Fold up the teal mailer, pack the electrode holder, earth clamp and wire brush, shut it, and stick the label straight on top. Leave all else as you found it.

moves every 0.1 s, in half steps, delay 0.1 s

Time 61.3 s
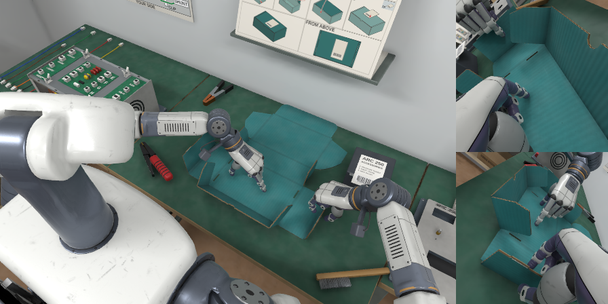C549 R555711373491599508421488560013t515527624i515566625m507544574r491540566l479539560e574663277 L507723410501600500417501556072t515514622i515396624m506457575r490460566l478461560e408667422

R502502504
R504504506
R504504508
hold
hold
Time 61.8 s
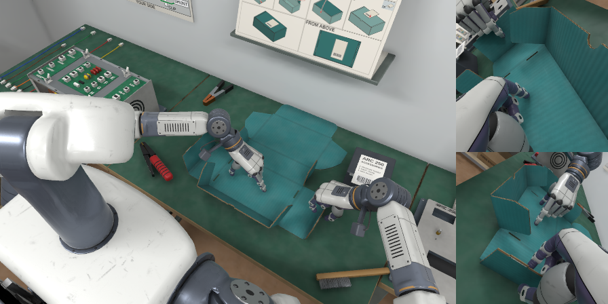C549 R555712373491599508421488560013t515527624i515566625m507544574r491540566l479539560e574663277 L507723410501600500417501556072t515514622i515396624m506457575r490460566l478461560e408667422

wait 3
Rt500503500i500497500
Rt500504500i500495500
Rt500504500
Rt500504500i501495500
Rt500503500i501495500
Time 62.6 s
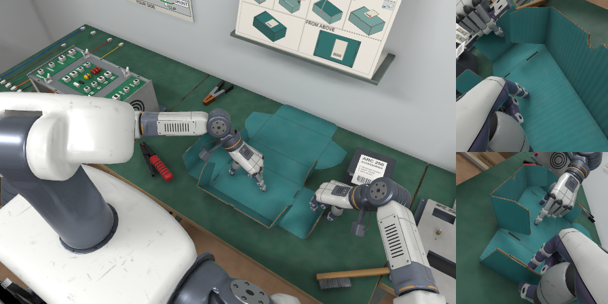C549 R555712373491599508421488560007t515531624i515562625m507544574r491540566l479539560e574663278 L507723410501600500417501556072t515514622i515396624m506457575r490460566l478461560e408667422

Rt500503500i501495500
Rt499503500i500495500
Rt499504500i500495500
Rt500504500i501495500
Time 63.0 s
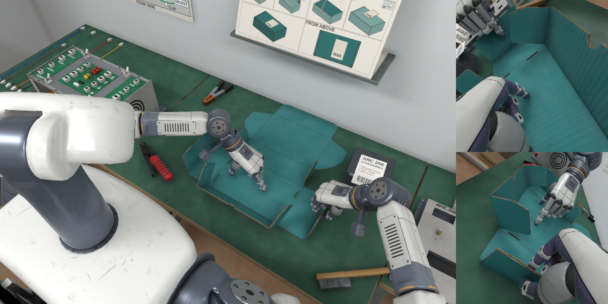C549 R555712373491599508421488560000t515535624i516556626m507544574r491540566l479539560e574663278 L507723410501600500417501556072t515514622i515396624m506457575r490460566l478461560e408667422

Rt500504500i500495499
Rt500504500
R506498502500498504500t501505498i501494498m500500499r500500499
R508490500502496506500t501513495i502487495m500500497r500500497l500500498
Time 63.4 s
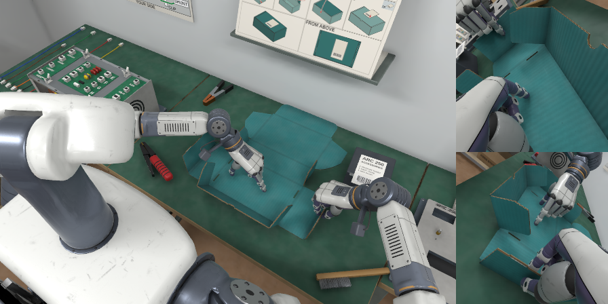C549 R555712373490599508421488560000t515537625i516553626m507544574r491540566l479539560e574663278 L507723410501600500417501556072t515514622i515396624m506457575r490460566l478461560e408667422

R502476506498498500500t503519492i504479491l501500497
R493464512491500488500t502519492i504479490m500500497r500500497
R479454521485500481500t502519492m500500497r500500497l501501497e516470533
R471450525483500479500t502520492m500500497
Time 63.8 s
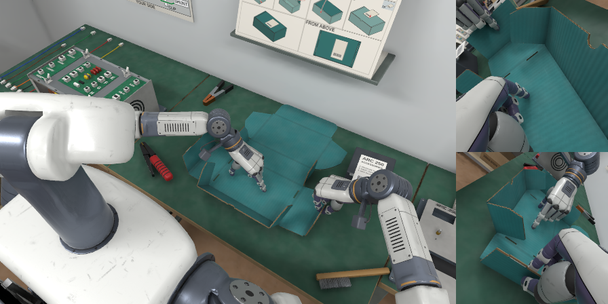C549 R554706374494600505420492559000t515539624i517551625m507544571r491540563l479539557e575662279 L507723410501600500417501556072t515514622i515397624m506457575r490460566l478461560e408667422

R465452530483500479500m500500497r500500497l500500498
R462458534485500479500m500500497r499500497l500500498
R456462538485500479500
R454470538483500481500m500500497r500501497l500501498
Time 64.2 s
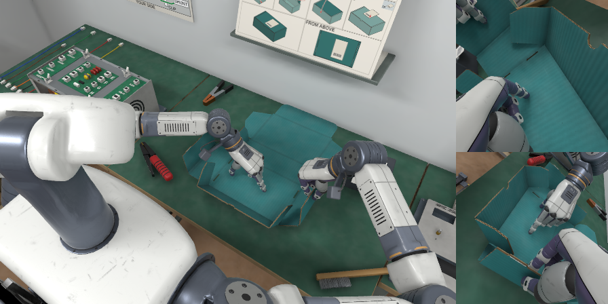C549 R547696380510599493420512559000t515539624i517551625m507544567r490540559l479540554e577657291 L507723410501600500417501556072t515514622i515397624m506457575r490460566l478461560e408667422

R467482528489500486500
R487492515496500494500m500500497r500501498l500501498
R500498504
hold
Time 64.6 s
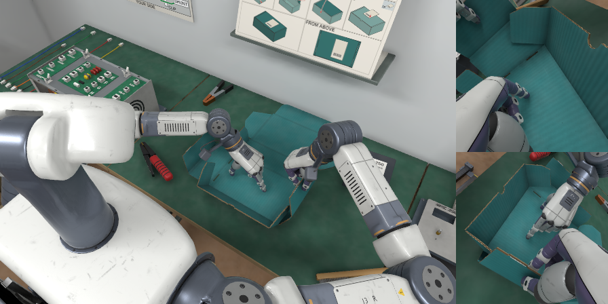C549 R541692384518597486422523558000t515539624i517551625m507544564r490541557l479541552e575655302 L507723410501600500417501556072t515514622i515397624m506457575r490460566l478461560e408667422

Rm500501499r500502499l500501499
R504502502t501514495i502486494r500501500
R510500498502500506500t500504499i500496499m500501500l501500500
R516498493506500510500t500499500i500501500m500499501r500499501l500499501
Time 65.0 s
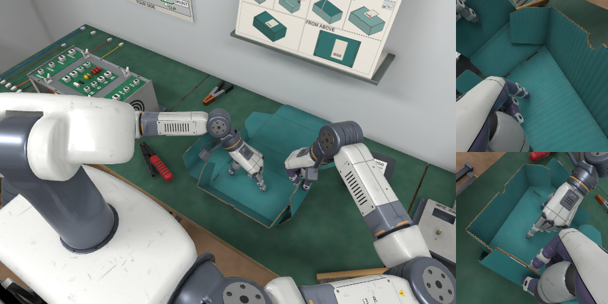C549 R542693383517598487422522558000t515539624i517551625m507545563r490542556l478542551e575655302 L507723410501600500417501556072t515514622i515397624m506457575r490460566l478461560e408667422

R520498491509500512500t500497500i500503500
R522498501509500512500t500494500i500506499
R534498538511500518500t500486500i499516499m500501504r500499502l501498502
R544500578515502521500t500488500i499514500m500500504r500499506l501497503
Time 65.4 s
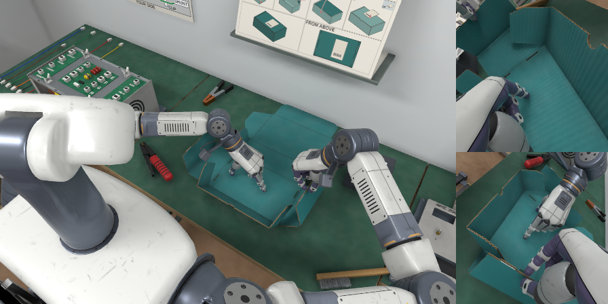C549 R545692383509599493420511559001t515534624i517556625m507544564r490541557l478541552e576656296 L507723410501600500417501556072t515514622i515397624m506457575r490460566l478461560e408667422

R547512598511502516500t500493500i499509500l501499505
R545524598t500499500m500499506l500500504
R540534594t500502500r500500502
R536542584m500500505r500500502l500500502 Lt498493502
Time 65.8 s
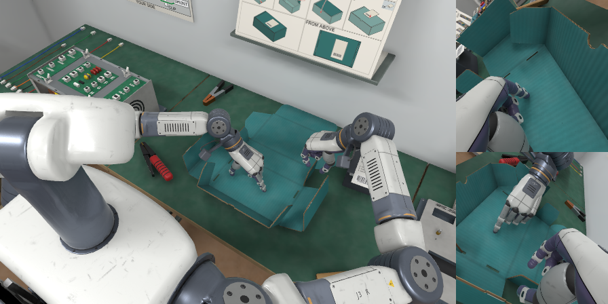C549 R554694402499600500420500561015t515525624i516567625m507543570r490540563l479539557e572658309 L507723410501600500417501556072t515514622i515397624m506457575r490460566l478461560e408667422

R525550557e475498555
R513558531r500500502l500500502
R505560514 Lt498493501
R500556506m499500501
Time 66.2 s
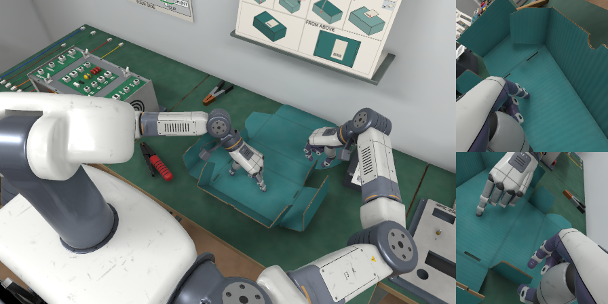C549 R558704413500600499420500560014t515526624i516567625m507543573r491540565l478539559e566658322 L507723410502600500417502556072t515514622i515397625m506457575r490460566l478461560e408667422

R500534504
R502514504
hold
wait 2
Lt498493502
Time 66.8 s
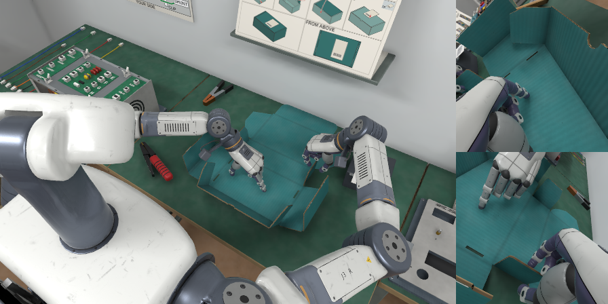C549 R558710413500600500420500561014t515526624i516567625m506543574r491540566l478539560e565661322 L507723410501600500417501556072t515514622i515397624m506457575r490460566l478461560e408667422

hold
Rt500503500i499499500
Rt500504500i499497500 Lt498493501
Rt500504500
Rt500504500i500496500
Rt500504500i501496500
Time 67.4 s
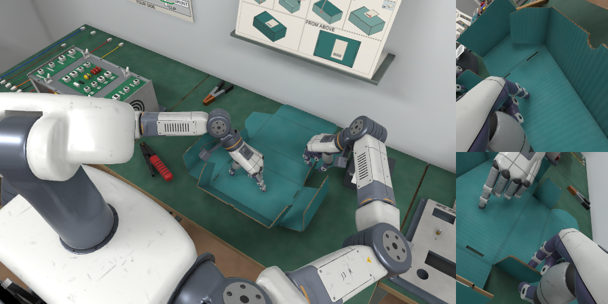C549 R558710413500600500420500561009t515530624i515565625m506543574r491540566l478539560e565661322 L507723410501600500417501556072t515514622i515397624m506457575r490460566l478461560e408667422

Lt498493502
Rt500504500i500496500
Rt500504500i500496500
hold
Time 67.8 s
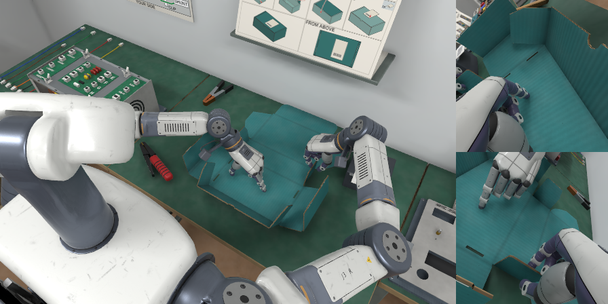C549 R558710413500600500420500561003t515534624i516561625m506543574r491540566l478539560e565661322 L507723410502600500417501556072t515515622i515397625m506457575r490460566l478461560e408667422

Rt500504500i501496500 Lt498493501
Rt499504500i500496500
Ri500496500
Rt500504500i500496500 Lt498493501
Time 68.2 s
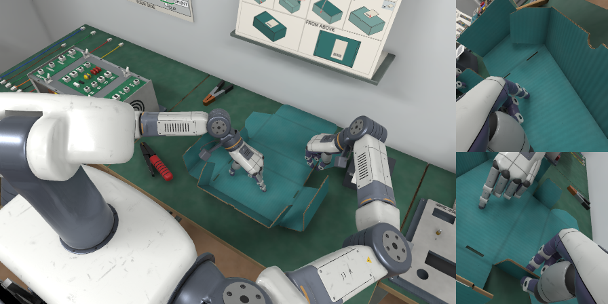C549 R558710413500600500420500561000t515539624i516557625m506543574r491540566l478539560e565661322 L507722410501600500417501556072t515514622i515397624m506457575r490460566l478461560e408667422

Lt498494501
Rt501509497i501492497m500500499r500500499l501500499
Rt502519492i503482492m501500497r500500497l501500497
Rt503527486i505474486
R500500500500502500500m500500497r500500497
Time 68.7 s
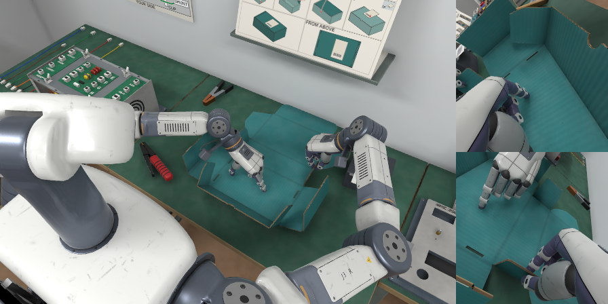C549 R558710413500600500420500561000t515541624i516555625m506543573r491540565l479539559e565661322 L507723410501600500417501556072t515514622i515397624m506457575r490460566l478461560e408667422

R496496498502502500500t503526487i505474486m500500497r500500497l501500497
R490490492i505474487m500500497
R483488489504500498500m500500497r500500497
R477486483504500496500m500500497r499500497l500500498
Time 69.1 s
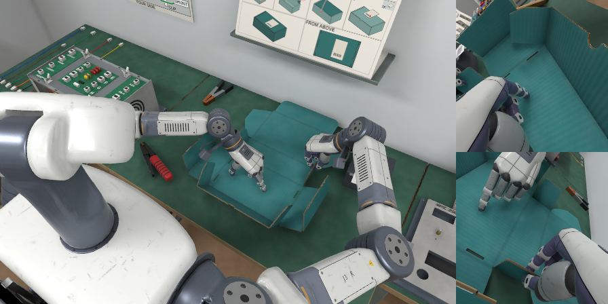C549 R557709412500600501421500561000t515542624i517554625m506544569r491540561l480539555e566662320 L507723410501600500417501556072t515514622i516397624m506457575r490460566l478461560e408667422

R469484477506500496500
R467488470506500496500m500500497r499501498l500501498
R466492464506500496500
R466500462506500496500t504525488m500500497r500501499l500501499
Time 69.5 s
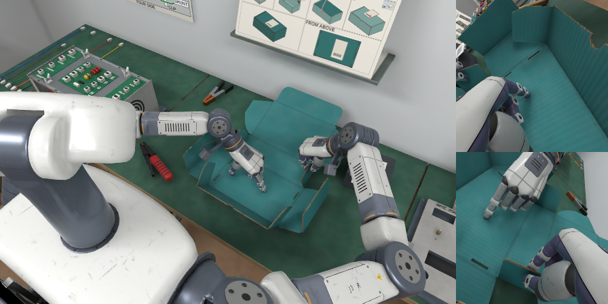C549 R552706407505600506421500562000t514542623i516554625m506544566r490540558l479539553e569663312 L507722410501600500417501556072t515514622i517397625m506457575r490460566l478461560e408667422

R466508460506498496500e514504449 Li498512503
R466516460506498496500
R468524459506498498500t505525488m500501499r500501499l500501499 Li498512502
R470534463504498498500 Li498511502
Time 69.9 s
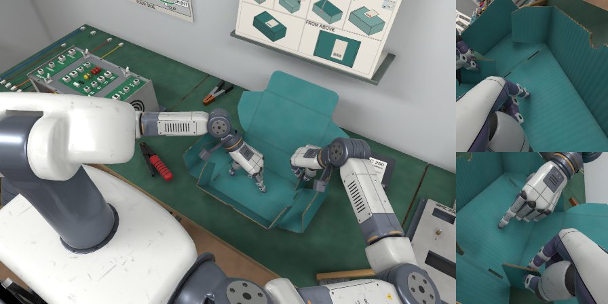C549 R545706399509599512421500562000t514542623i516554625m506544564r490540557l479540552e572664301 L507723409501600500417501556071t515514622i516397625m506457575r490460566l478461560e408667422

R477536471504500496500 L496522504500498502500
R485530483t506525488r500502499 L492488504500496502500i498511502
R494520492 L484444505500494502500e479470517
L478414503500484498500t500499501i499504501e461460520
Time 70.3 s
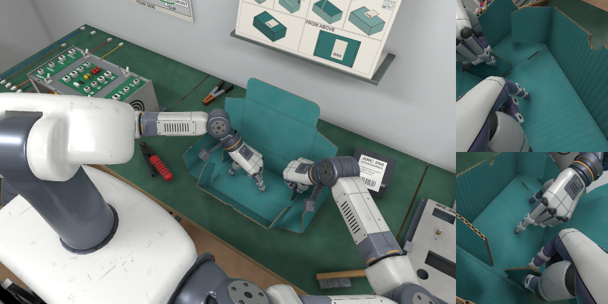C549 R541711393512598516422500562000t514542623i516554625m506545563r490541556l478541551e572667294 L506722409501600500417501555065t513510622i515402626m506457575r490460566l478461560e407667422

L472412501498472496500t502503500i501491498e447464514
L468428501498466494500t502504500i501488497e442470509
L468440505498462494500i501489497
L470454505498462494500
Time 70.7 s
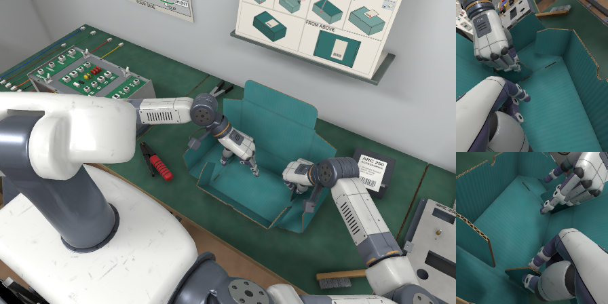C549 R541711393512598516421500562000t515542623i516554625m506545563r490543556l478541551e572667293 L501704410503600500408503540067t514511623i515400625m506457575r490460566l478461560e397659425

L474460501498464494500
L478470499500464494500
L480478497502462492500
L482486495502462492500
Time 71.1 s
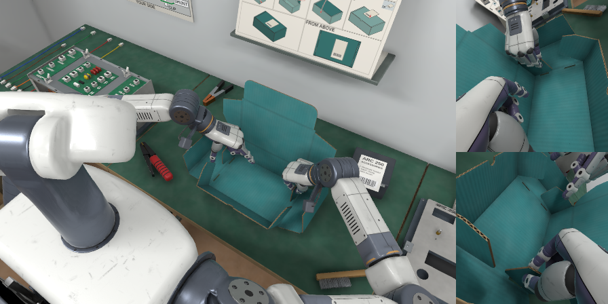C549 R541712393512598516421500562000t515542623i516554625m506545563r490543556l478541551e572667293 L495695410508600500401508513072t515512623i515394623m506457575r490460566l478461560e386656425

L484490495502462494500
L486494495502462494500
L486498493504462494500
L488502493504464494500
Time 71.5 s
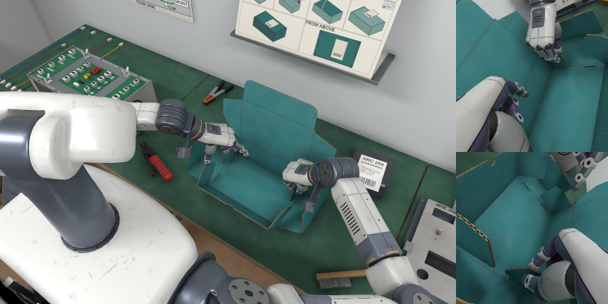C549 R541712393512598516421500562000t515542623i516554625m506545563r490543556l478541551e572667293 L492692409513599505402514485072t515512623i515394623m506457575r490460566l478461560e381658422

L490504492504464494500
L490504492506462494500
L490504490506462494500
L490504490506464494500
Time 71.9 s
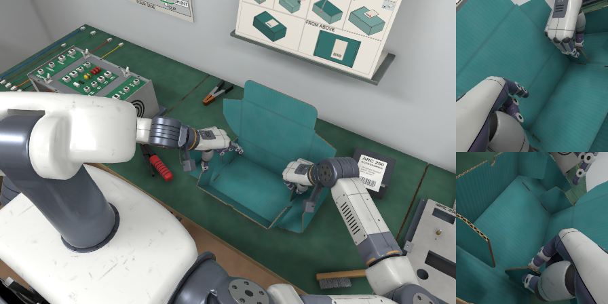C549 R541712393512598516421500562000t515542623i516554625m506545563r490543556l478541551e572667293 L489693408516598512411520460072t515512623i515394623m506457575r490460566l478461560e381664420

L490504492504464494500
L490506492504462494500
L490506490506464494500e535534486
L490504490506464494500e539532486
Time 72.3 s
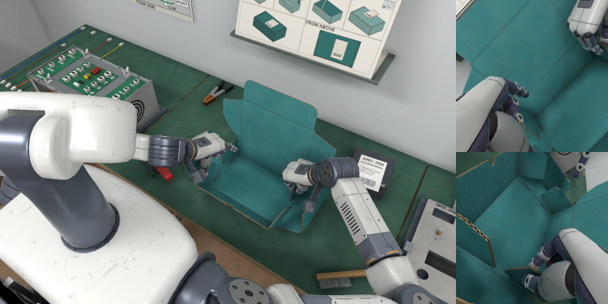C549 R541712393512598516421500562000t515542623i516554625m506545563r490543556l478541551e572667293 L486693406517597520426526437072t515512623i515394623m506457575r490460566l478461560e386672416

L490504492506462494500e541536482
L492506490504462494500e545538478
L492506490504464496500e545534478
L492504492504468496500e541528480
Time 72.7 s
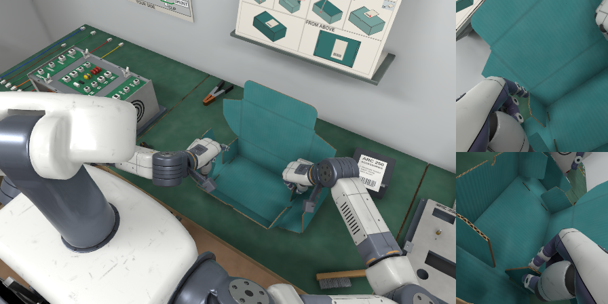C549 R541712393512598516421500562000t515542623i516554625m506545563r490543556l478541551e572667293 L484694405516595528448532421072t515512623i515394623m506457575r490460566l478461560e394680413

L494502494504474496500
L498502494504478496500e524552453
L498504496502482498500e512574421
L496504498e503552440
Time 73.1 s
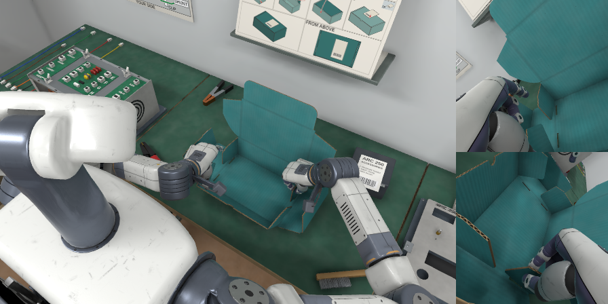C549 R541712393512598516421500562000t515542623i516554625m506545563r490543556l478541551e572667293 L482694403513593533466536413072t515512623i515394623m506457575r490460566l478461560e401687406

L498502502
Rt505524489i505473486
hold
hold
